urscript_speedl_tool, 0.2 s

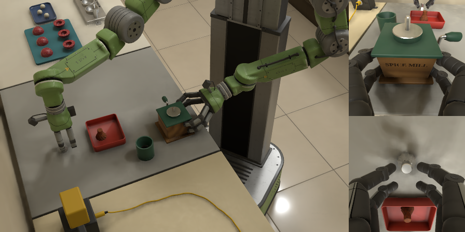R -398 1146 1026, 0 100 0, -37 0 93, 33, tips 18 -25 147, 18 25 147, -18 24 147, -18 -24 146. L -14 1139 1112, -86 34 -39, -41 1 91, 77, tips 18 46 146, 18 -47 146, -18 -47 146, -18 46 146. Base. Camera 2002, -3 71 70, 100 4 0

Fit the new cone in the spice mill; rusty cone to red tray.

speedl(in_tool([0.000, 0.000, 0.002, 0.00, 0.00, 0.00]), a=5) # right
rq_move(191) # right
set_thumb([0.000, 0.012, 0.001]) # right
set_index([0.000, -0.013, -0.001]) # right
set_middle([0.000, -0.005, 0.000]) # right
set_ring([0.000, 0.006, 0.000]) # right
speedl(in_tool([0.000, 0.000, 0.000, 0.00, 0.00, 0.00]), a=5) # left
rq_move(129) # left
set_thumb([0.000, 0.000, 0.000]) # left
set_index([0.000, 0.000, 0.000]) # left
set_middle([0.000, 0.000, 0.000]) # left
set_ring([0.000, 0.000, 0.000]) # left
set_base([0.000, 0.000, 0.00])
